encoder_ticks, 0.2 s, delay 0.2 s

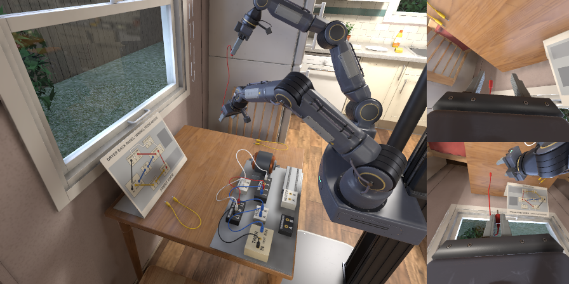R joints -10 36 8 37 -22 85 -6, 642 -195 559, 44 12 -89, -26 97 0, 10. L joints -21 65 15 64 -40 30 11, 644 -153 243, 45 -40 -80, 64 76 -2, 60. Torso joints 574. Base. Camera 328 902 837, 28 -78 -56, -93 -35 2
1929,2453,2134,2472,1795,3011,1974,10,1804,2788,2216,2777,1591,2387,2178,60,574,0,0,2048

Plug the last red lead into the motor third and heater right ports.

1929,2453,2134,2472,1795,3011,1974,0,1784,2892,2265,2586,1629,2474,2126,26,574,0,0,2048
